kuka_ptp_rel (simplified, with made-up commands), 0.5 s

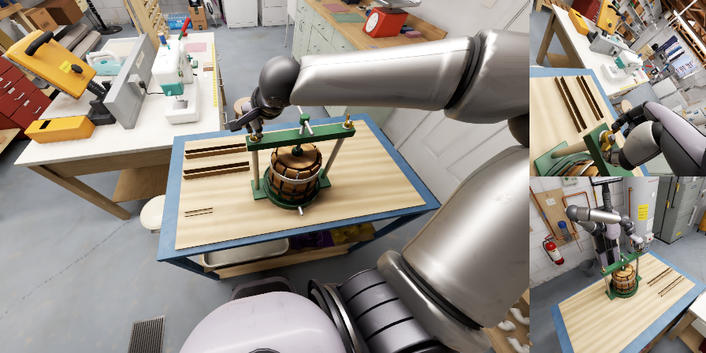R joints 151 36 47 116 -77 -48 53, 474 -43 1166, 0 1 -100, 96 29 0, 16, tips 6 19 103, 15 58 105, 5 36 63, -8 34 55. Torso joints 827. Base. Head -10 56. Camera 121 -12 1488, 55 -10 -83, -17 -98 0

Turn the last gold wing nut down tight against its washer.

PTP_REL {A1 -0.02, A2 -1.10, A3 0.39, A4 -0.11, A5 -1.02, A6 -1.63, A7 3.84}
GRIP(0.0)
SET_thumb({thumb_x -2.8, thumb_y 8.6, thumb_z -1.0})
SET_index({index_x 2.1, index_y -6.8, index_z -1.7})
SET_middle({middle_x 0.6, middle_y 0.0, middle_z -4.7})
SET_ring({ring_x 0.0, ring_y 0.1, ring_z -2.4})
